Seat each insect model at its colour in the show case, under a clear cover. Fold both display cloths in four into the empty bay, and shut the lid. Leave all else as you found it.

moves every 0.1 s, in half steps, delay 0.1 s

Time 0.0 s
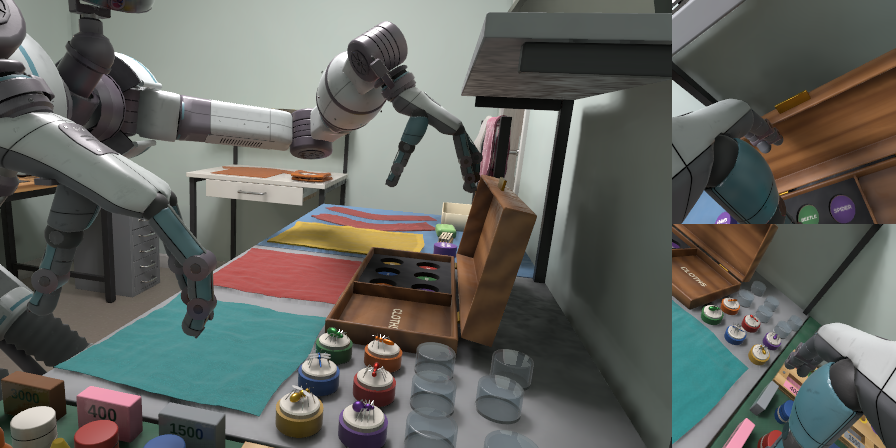C513 R457542349500600499600500496119t521486652i530630654m506630655e354404343 L547524467500600500400500503119t522514652i530370654m506370654e484510569

hold
L497500508500502500500
L495502518500504500500
L491504539500508500500
L485506555500512500500
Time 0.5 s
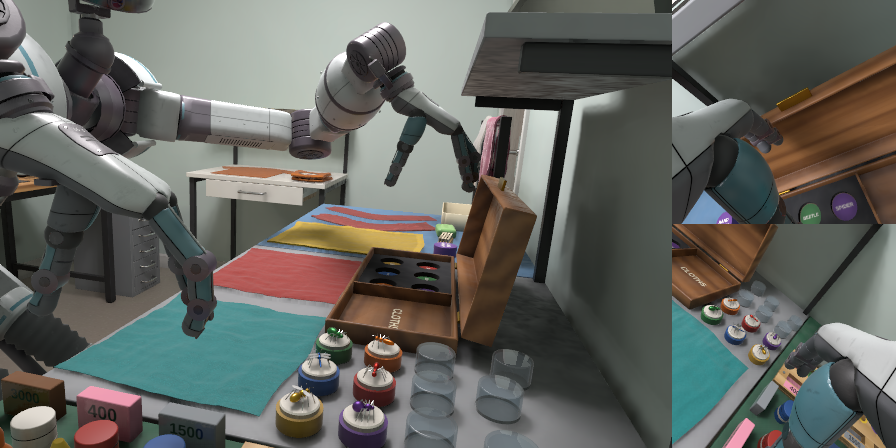C513 R457542349500600499600500496119t521486652i530630654m506630655e354404343 L547524469500600501400500505119t522514652i530370654m506370654e483510571

L482506570500516500500
L481506576500516500500e453508579
L480506578499516502500e448504583
L478506577499516502500
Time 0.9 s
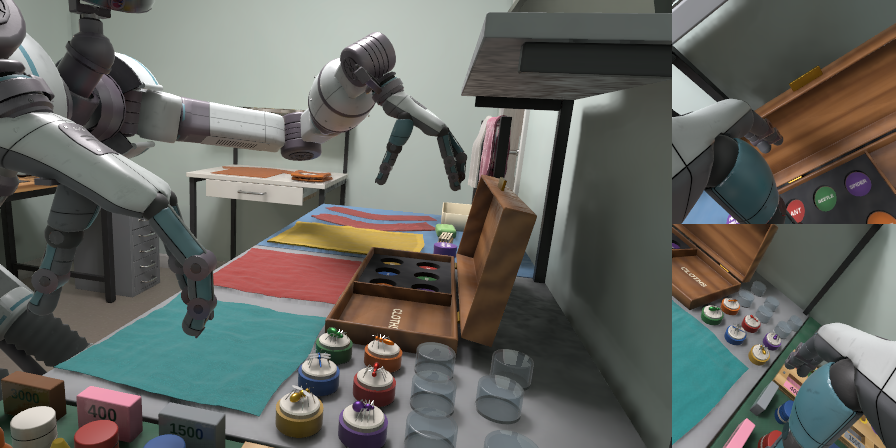C513 R457542349500600499600500496119t521486652i530630654m506630655e354404343 L543526483501600501401501515119t522514652i530370654m506370654e476512584

L480506578499518502500
L480506578500518500500
L480508578500516500500
L480508578500516500500
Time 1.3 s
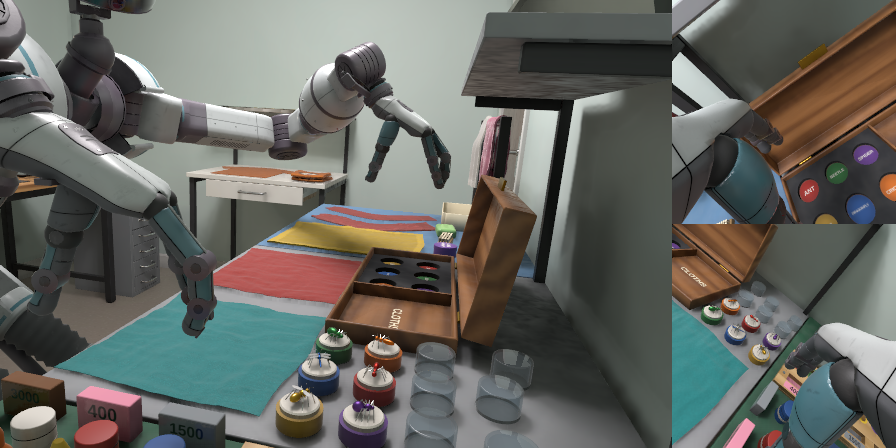C513 R457542349500600499600500496119t521486652i530630654m506630655e354404344 L538527498501600500404501527119t522514652i530370654m506370654e465514599

L480506578499518502500e434496564
L480506578501518503500
L480506578500516500500
L480508578500516500500
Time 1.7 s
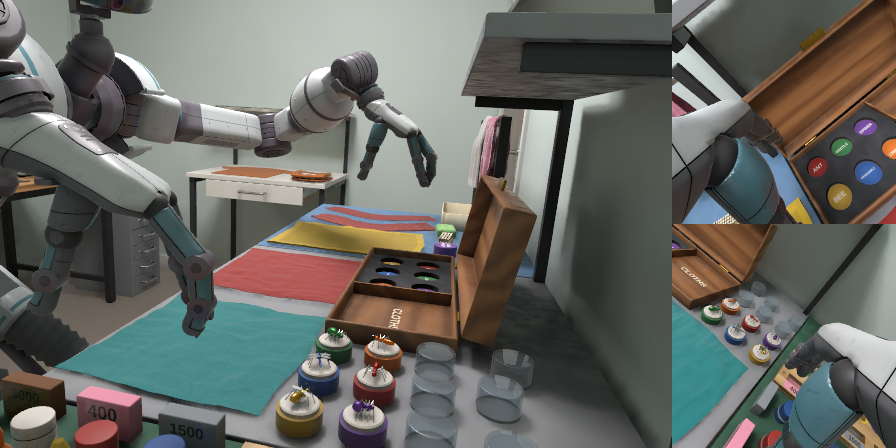C513 R457542349500600499600499496119t521486652i530630654m506630655e354404343 L534528513500600501408500539119t522514652i530370654m506370654e452514611

L480508578500516500500
L480506578499518502500
L480506578499518502500e431486543
L480506578501516503500e433484540
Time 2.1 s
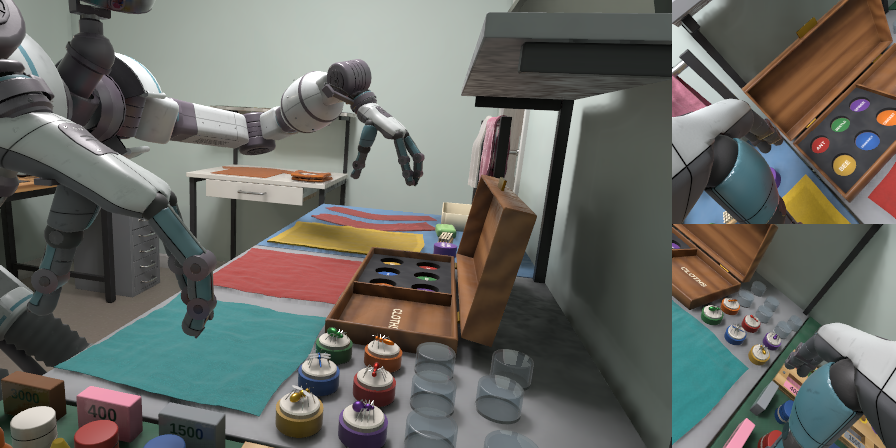C513 R457542349500600499600500496119t521486652i530630654m506630655e354404343 L530529529501600500413500550119t522514652i530370654m506370654e438513621

L480508578502516501500e432484537
L479508575500516500500
L481506576500516500500
L481506572499516502500
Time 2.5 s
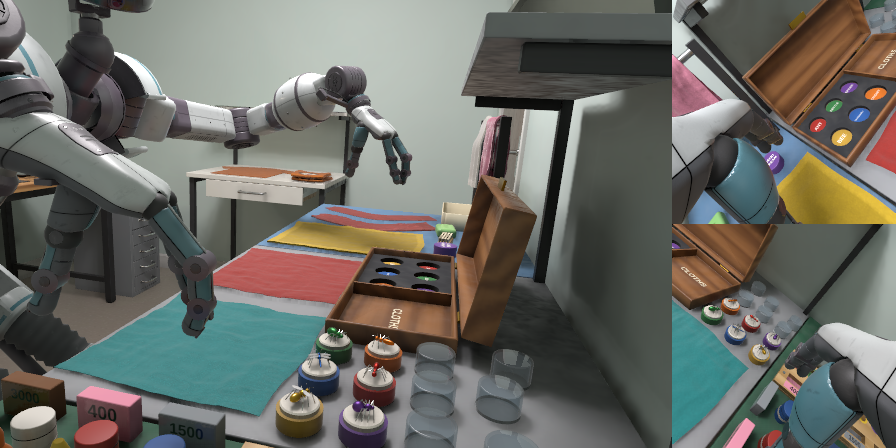C513 R457542349500600499600500496119t521486652i530630654m506630655e354404343 L525531544501600500420500559119t522514652i530370654m506370654e424510629

L485506562499514502500
L489504546500510500500
L494502527
L496502509502502501500
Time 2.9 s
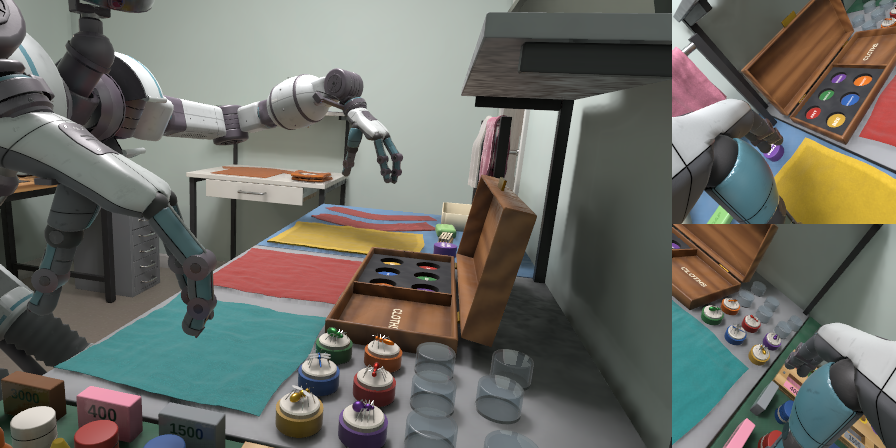C513 R457542349500600499600500496119t521486652i530630654m506630655e354404343 L522532556501600500425501566119t522514652i530370654m506370654e414508633

hold
hold
hold
hold
R501500498
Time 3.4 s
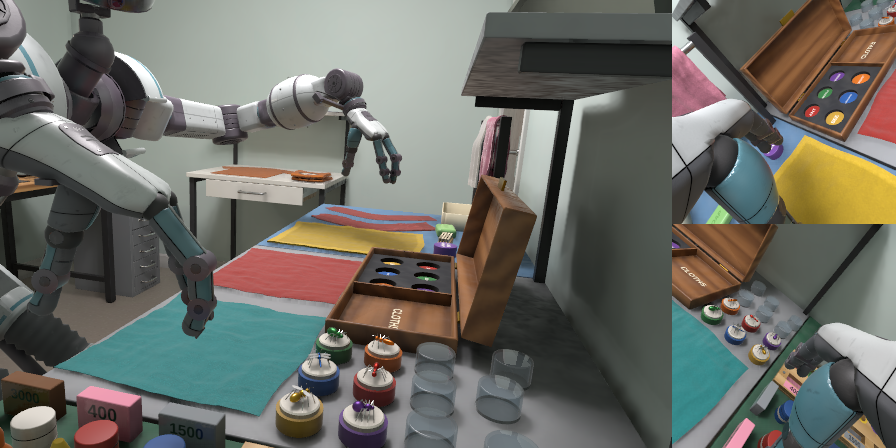C513 R457542349500600499600500496119t521486652i530630654m506630655e354404343 L522532556500600501425500567119t522514652i530370654m506370654e413508633

R505500496
R508500491498500499500
R513500487498500496500
R515498484496500495500e483528472
R520500480496500495500e483532467
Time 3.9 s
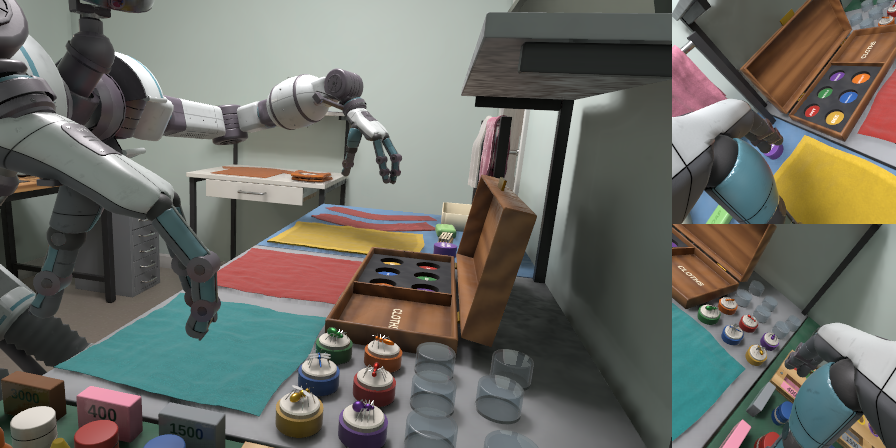C513 R458542347501600498600499496119t521486652i530630654m506630655e354405341 L522532556500600501425500567119t522514652i530370654m506370654e413508633

R523500477494498494500e485536464
R529500474494498494500e485540457
R532500470494500494500e483546453
R533502469494500494500e484554448
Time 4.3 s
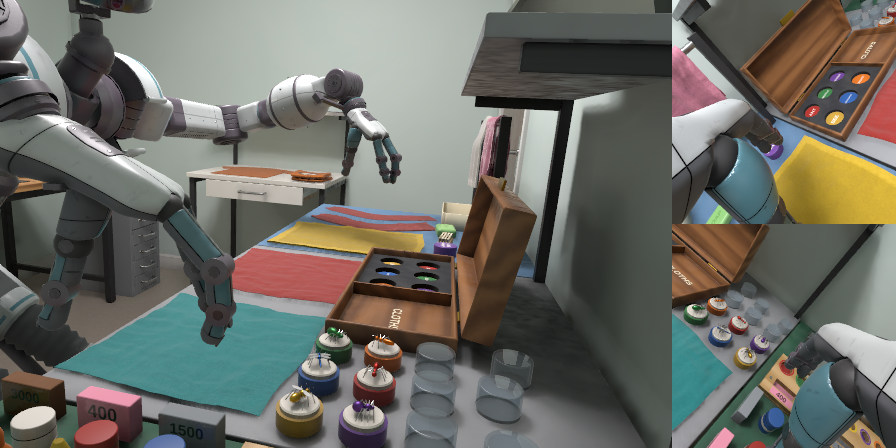C513 R463542343505600495600495497119t521486652i530630654m506630655e351412334 L522532556500600501425500567119t522514652i530370654m506370654e413508633

R533502469493498496500e483560446
R535502468493498496500e487568443
R539504470493498496500e488574442
R540506472493498496500e493580442
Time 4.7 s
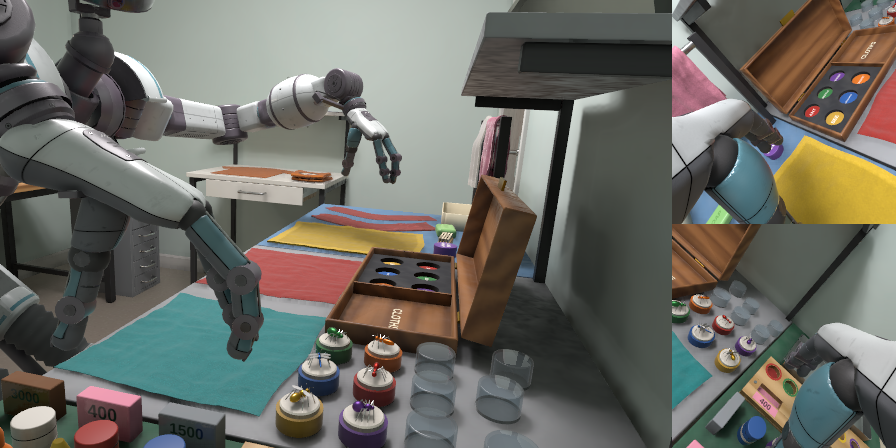C513 R470542336508599491600492498119t521486652i530630654m506630655e349423324 L522532556500600501425500567119t522514652i530370654m506370654e413508633

R539508473494496498500e497584443
R540510476496496499500e501588443
R542512480496494502500e508592445
R542512484496494502500e513594448
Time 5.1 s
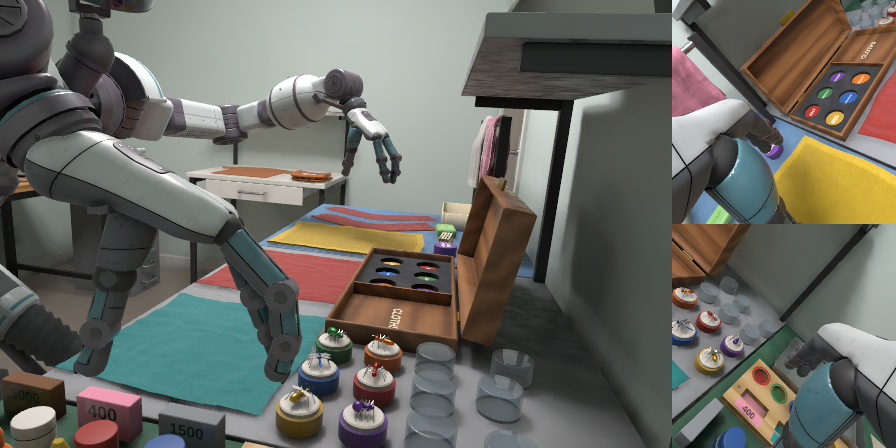C513 R478543331510599488600490500119t521486652i530630654m506630655e348438313 L522532556500600501425500567119t522514652i530370654m506370654e413508633

R542514492498492503500e518596452
R543514497499490504500e523594455
R541516503501486506500e531596461
R542512509501484506500e530592465
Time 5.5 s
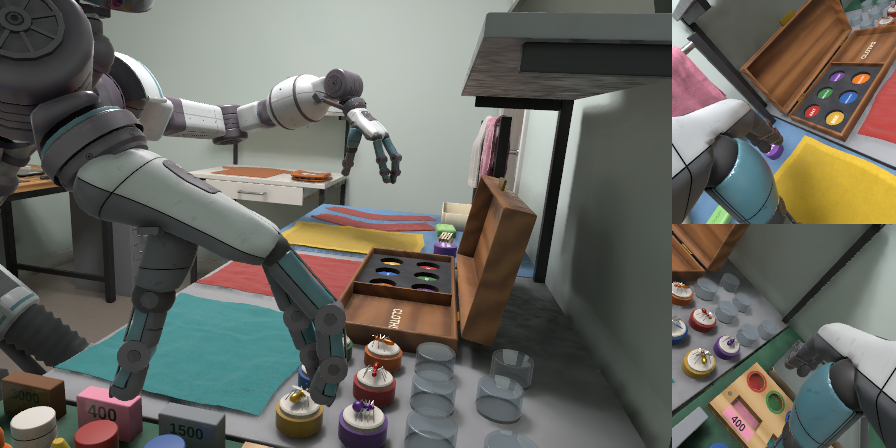C513 R486546329508599488600493506119t521486652i530630654m506630655e352457303 L522532556500600501425500567119t522514652i530370654m506370654e413508633

R542512516501484506500e537590469
R542510520503482507500e544588474
R540510526503480507500e548584479
R538506530504478505500e549580484
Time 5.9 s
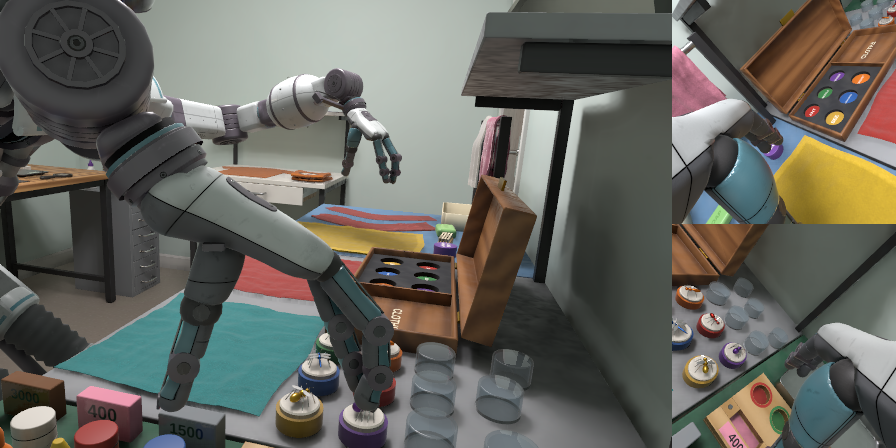C513 R494549331504599490598498517119t521486652i530630654m506630655e359476297 L522532556500600501425500566119t522514652i530370654m506370654e413508633

R537504534504478505500e549576487
R535502535504478505500e552570491
R532500538504476505500
R530498539505476503500
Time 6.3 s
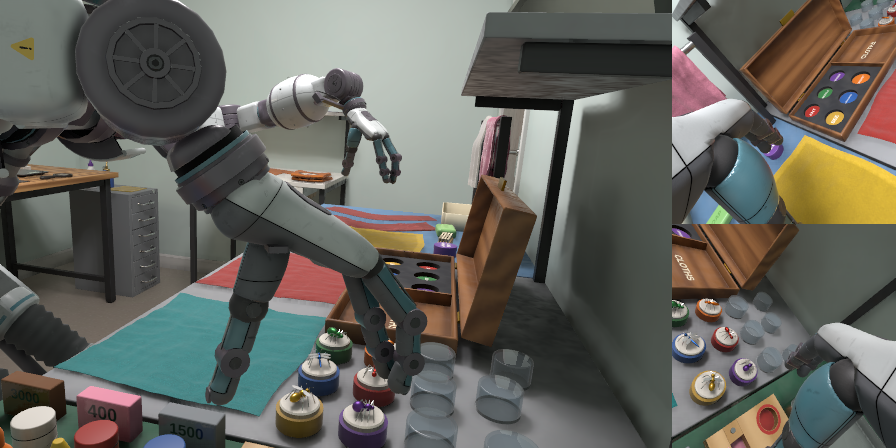C513 R501550338502600493595501532119t521486652i530630654m506630655e369491294 L522532556500600501425500566119t522514652i530370654m506370654e413508633

R530496539505476503500
R526494537506478502500
R523494534504480501500
R520494532504482501500
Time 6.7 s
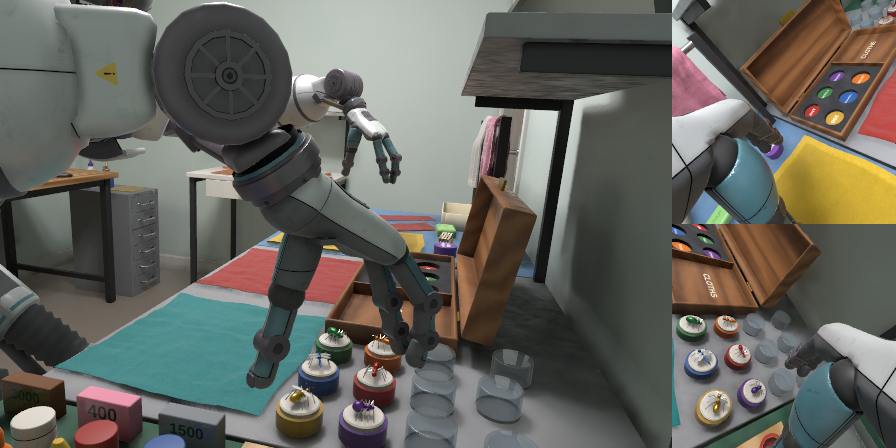C513 R507549346500600497588501548119t521486652i530630654m506630655e379502294 L522532556500600501425500566119t522514652i530370654m506370654e413508633

R516494530503484502500
R513494523502486501500
R511494519503488499500
R507496514503490499500
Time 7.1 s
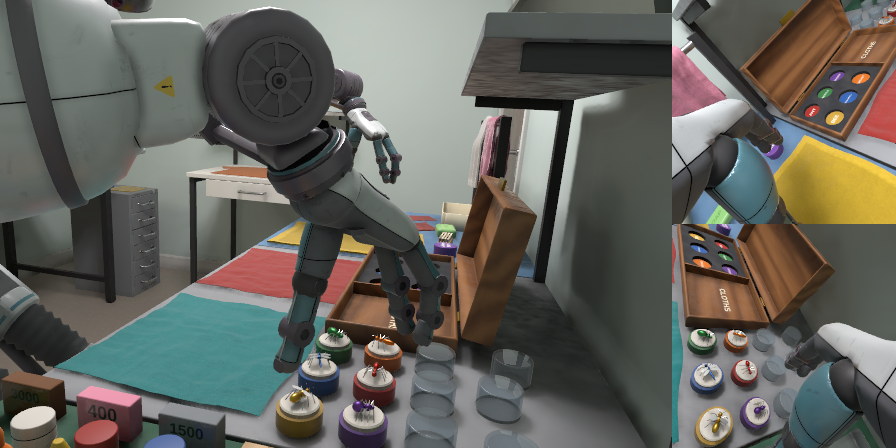C513 R510548352500600499582501558119t521486652i530630654m506630655e387509295 L522532556500600501425500566119t522514652i530370654m506370654e413508633

R503496509
R502498504
hold
hold
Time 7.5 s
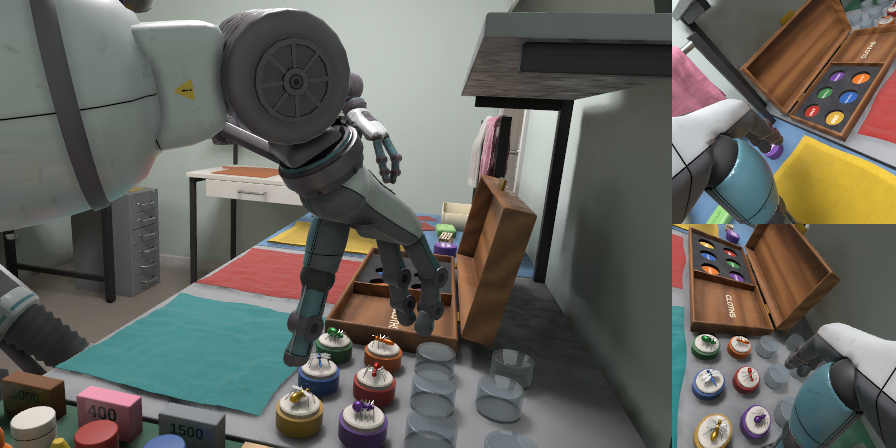C513 R511547354500600500579500561119t521486652i530630654m506630655e389511296 L522532556500600501425500567119t522514652i530370654m506370654e413508633

hold
R500504500t500503501i500497501m500496500
R500506500t500507501i500493501m500493500
R502510501t500510501i500490501m500490500
R502512504t500510500i500490500m500490500
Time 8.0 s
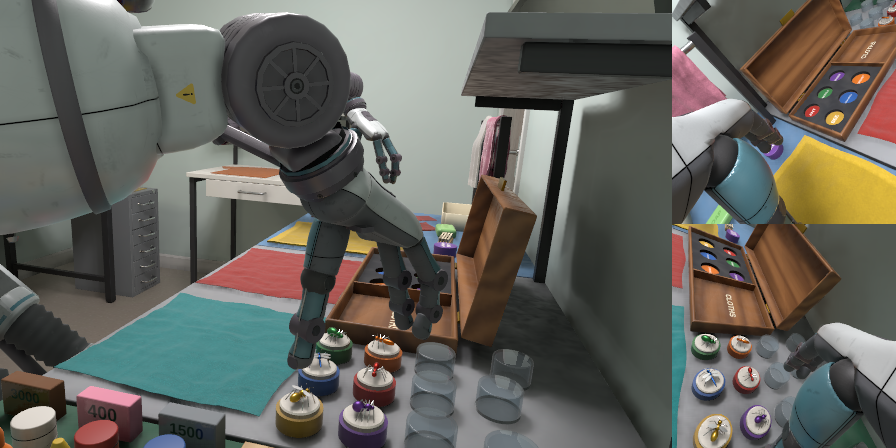C513 R512548354500600500579500561111t522492653i530623655m506625654e389511296 L522532556500600501425500566119t522514652i530370654m506370654e413508633

R502516504t500510500i500491500m500489500e504496501
R502516504t500510500i500491500m500489500
R502516504t500510500i500490500m500489500
R502516504t500511500i500490500m500490500
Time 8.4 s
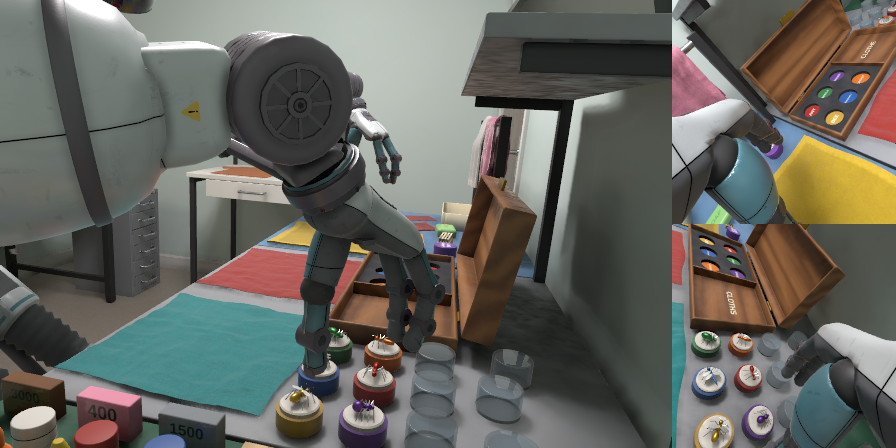C513 R512551355500600500579500561085t522505653i530611655m506610654e389511296 L522532556500600501425500566119t522514652i530370654m506370654e413508633

R502516504t500504500i500499500m500499500
R502516504t500514500i500493500m500496500
R501516506t500501500i500498500
R502518504t500501500i500497500
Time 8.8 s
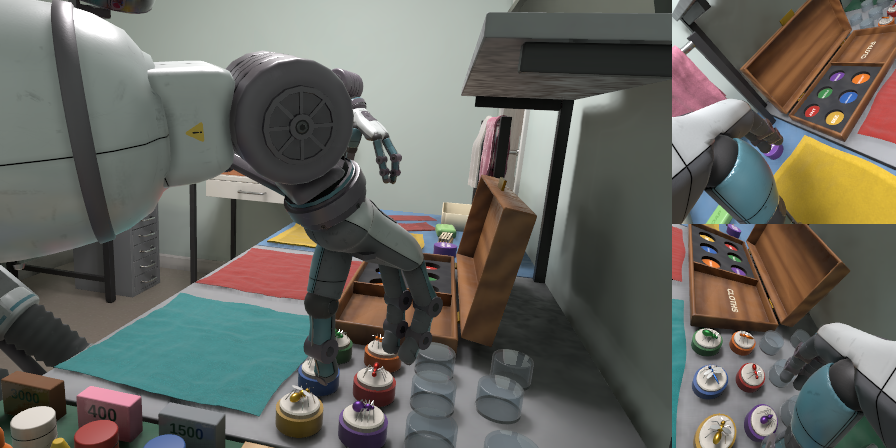C513 R513554356500600500579500561065t522517653i530602655m506604655e390512296 L522532556500600501425500567119t522514652i530370654m506370654e413508633

R502516504t500497500
R502516504
R502516504
R502516504
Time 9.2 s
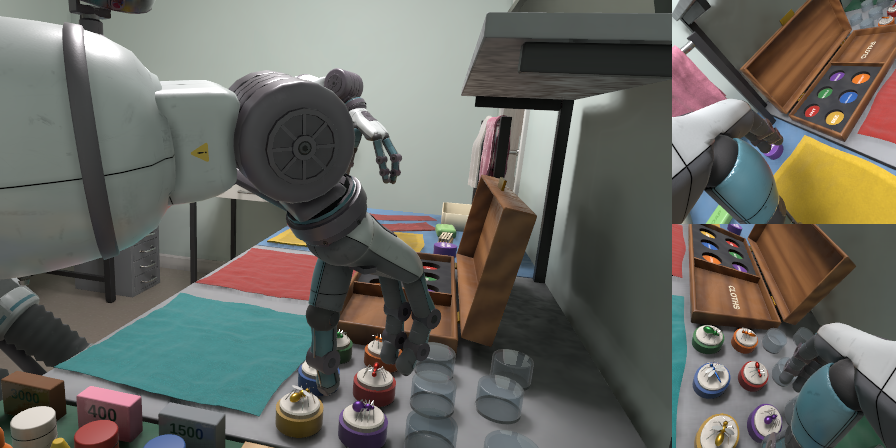C513 R513558357500600500579500561066t521515653i530601655m506602655e390513296 L522532556500600501425500566119t522514652i530370654m506370654e413508633

R502512504
R502508501
R500504500
hold
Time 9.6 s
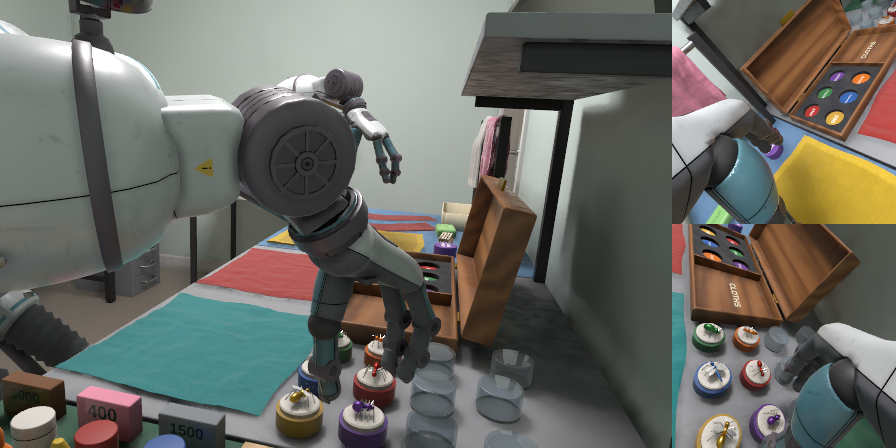C513 R513560357500600500579500561066t521515653i530601655m506602655e391514296 L522532556500600501425500566119t522514652i530370654m506370654e413508633

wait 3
R501506498
R501512498
R502520497
R502526497
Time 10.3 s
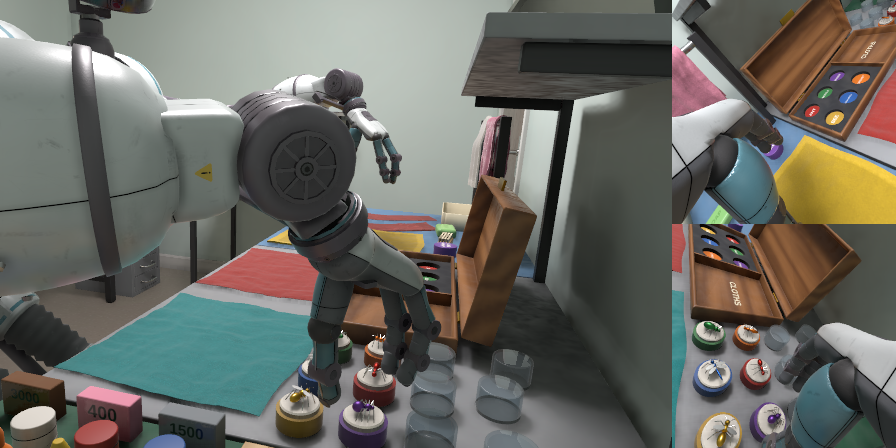C513 R513561357500600500579500561066t521515653i530601655m506602655e390514296 L522532556500600501425500566119t522514652i530370654m506370654e413508633

R502532497
R501534498
R500534500
R499532502
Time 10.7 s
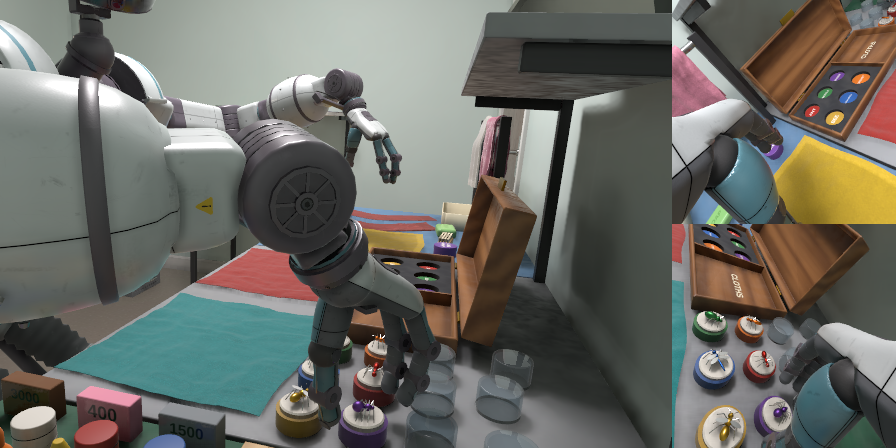C513 R514567356500600500579500561066t521515653i530601655m506602655e390515296 L522532556500600501425500566119t522514652i530370654m506370654e413508633

R499524502
R500516500
R500508500
hold
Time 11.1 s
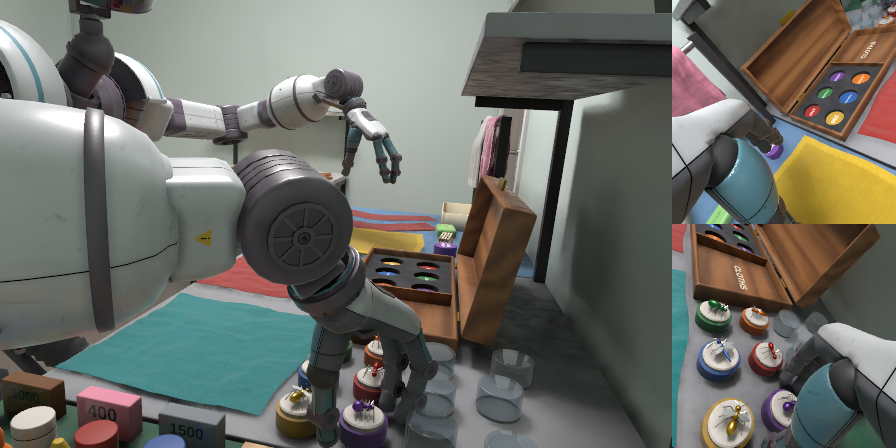C513 R514572356500600500579500561066t521515653i530601655m506602655e390516297 L522532556500600501425500566119t522514652i530370654m506370654e413508633

hold
hold
Rt500503500i500497500m500496500
Rt500505500i500495500m500495500
Rm500495500
